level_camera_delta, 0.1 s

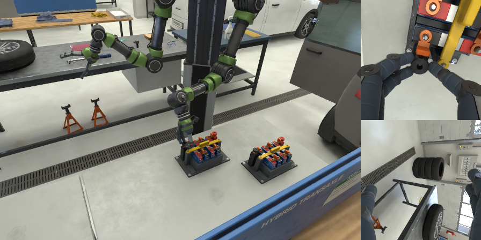R -576 522 1176, -83 47 -28, -45 -88 -16, 126, tips 0 -75 146, 12 74 147, -12 74 147. L 43 779 856, 0 100 1, 59 1 -80, 20, tips 0 19 145, 12 -18 147, -12 -18 147. Base. Camera 911, 2 60 80, 100 -3 0

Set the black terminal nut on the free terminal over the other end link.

R500500500i500500500m500500500 L500503510500505500507t500504500i500496500m500496500 B500500500
